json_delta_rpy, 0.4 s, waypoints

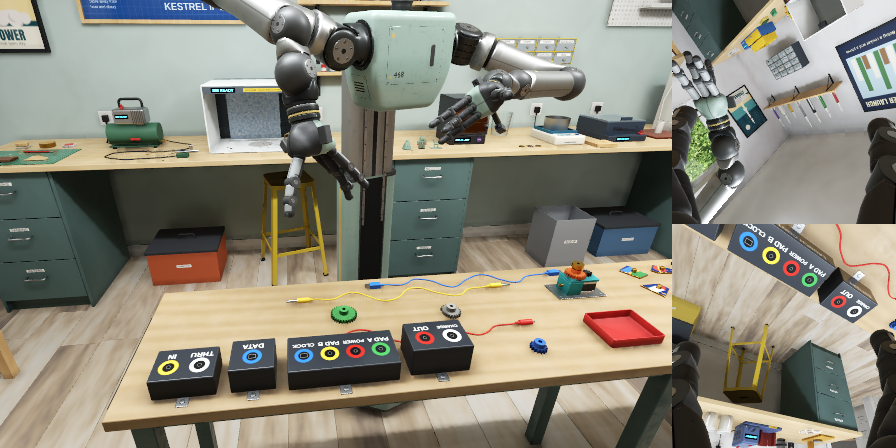R 508 -496 362, 32 4 -95, -27 96 -5, 126, tips 0 -76 145, 23 102 129, 0 74 147, -23 102 129. L 502 -116 495, 53 -83 -17, 74 36 56, 126, tips 0 76 145, 23 -103 129, 0 -74 147, -23 -101 130. Base. Camera 1125 -784 631, -80 42 -43, 46 89 0

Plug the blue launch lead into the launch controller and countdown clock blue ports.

{"right": {"position": {"x": 8.4, "y": 90.4, "z": -105.9}, "rotation": {"roll": 11.7, "pitch": -22.2, "yaw": -14.8}, "thumb": {"thumb_x": 0.0, "thumb_y": 0.3, "thumb_z": 0.1}, "index": {"index_x": 0.0, "index_y": 0.0, "index_z": 0.2}, "ring": {"ring_x": 0.0, "ring_y": 0.0, "ring_z": 0.2}}, "left": {"position": {"x": 0.1, "y": 0.3, "z": -0.1}, "rotation": {"roll": -0.1, "pitch": -0.1, "yaw": 0.0}, "thumb": {"thumb_x": 0.0, "thumb_y": 0.2, "thumb_z": -0.1}, "index": {"index_x": 0.0, "index_y": 0.2, "index_z": -0.6}, "ring": {"ring_x": 0.0, "ring_y": -1.3, "ring_z": -1.1}}}
